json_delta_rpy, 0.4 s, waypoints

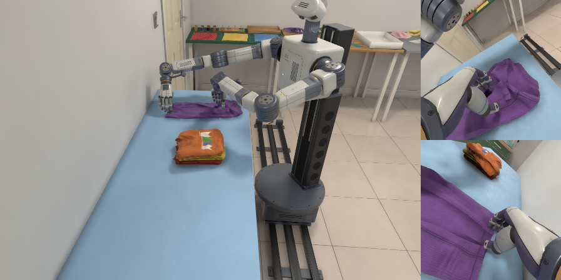R 694 -292 22, -3 12 -99, 34 93 10, 30, tips 15 24 124, 21 70 125, 4 69 125, -12 70 121, -28 72 109. L 423 -175 56, -11 -1 -99, 29 96 -4, 44, tips 15 -18 124, 21 -76 125, 4 -76 125, -13 -77 122, -28 -79 109. Base. Camera 1036 1223 816, -30 -78 -55, -93 36 1

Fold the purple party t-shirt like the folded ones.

{"right": {"position": {"x": -5.4, "y": -14.0, "z": 20.0}, "rotation": {"roll": -2.0, "pitch": 0.8, "yaw": 0.0}, "grip": 0.34, "thumb": {"thumb_x": 0.1, "thumb_y": -0.9, "thumb_z": 0.0}, "index": {"index_x": 0.0, "index_y": 0.5, "index_z": 0.0}, "middle": {"middle_x": 0.0, "middle_y": 1.6, "middle_z": -0.1}, "ring": {"ring_x": 0.0, "ring_y": 0.3, "ring_z": 0.0}, "little": {"little_x": -0.1, "little_y": 0.4, "little_z": 0.0}}, "left": {"position": {"x": 15.9, "y": 2.5, "z": -10.0}, "rotation": {"roll": -11.9, "pitch": 3.6, "yaw": -0.3}, "grip": 0.62, "thumb": {"thumb_x": -0.1, "thumb_y": 8.7, "thumb_z": 0.1}, "index": {"index_x": 0.0, "index_y": -8.5, "index_z": 0.1}, "middle": {"middle_x": 0.0, "middle_y": -8.7, "middle_z": 0.0}, "ring": {"ring_x": 0.0, "ring_y": -8.6, "ring_z": -0.1}, "little": {"little_x": 0.2, "little_y": -8.4, "little_z": 0.0}}}
